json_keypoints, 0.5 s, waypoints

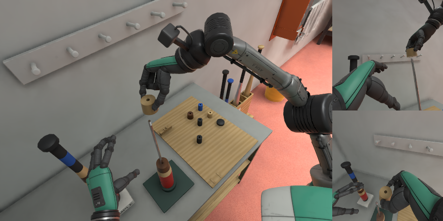R 564 36 522, -1 55 -84, 100 1 -1, 22, tips 15 20 124, 15 70 125, 6 45 63, -10 43 56, -22 42 51. L 541 162 412, 55 -71 -44, -66 -5 -75, 96, tips 15 12 123, 21 -106 124, 4 -106 125, -13 -107 122, -28 -104 102. Base. Camera 265 175 839, 57 -35 -75, -63 -77 -11
{"right": {"points": [565.6, -29.9, 622.8, 542.8, 35.4, 522.4, 585.0, 35.9, 522.0], "thumb": [14.9, 20.2, 124.0], "index": [14.7, 70.0, 125.4], "middle": [6.4, 44.7, 63.1], "ring": [-10.1, 43.1, 55.9], "little": [-21.9, 42.1, 51.0]}, "left": {"points": [475.7, 247.3, 464.9, 502.9, 158.8, 369.0, 579.7, 164.4, 455.8], "thumb": [15.0, 12.0, 123.1], "index": [21.1, -105.7, 124.2], "middle": [4.0, -106.2, 125.3], "ring": [-12.6, -106.9, 121.5], "little": [-28.2, -104.4, 102.2]}, "base": [0.0, 0.0, 0.000]}

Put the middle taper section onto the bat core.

{"right": {"points": [542.9, -7.9, 623.5, 527.9, 57.4, 523.0, 554.7, 57.7, 522.8], "thumb": [16.2, 37.6, 120.4], "index": [17.3, 52.5, 121.3], "middle": [6.5, 44.8, 63.1], "ring": [-10.2, 43.4, 55.7], "little": [-21.5, 42.1, 51.1]}, "left": {"points": [475.7, 247.1, 464.8, 502.9, 158.6, 368.9, 579.7, 164.2, 455.7], "index": [21.1, -105.6, 124.2]}}
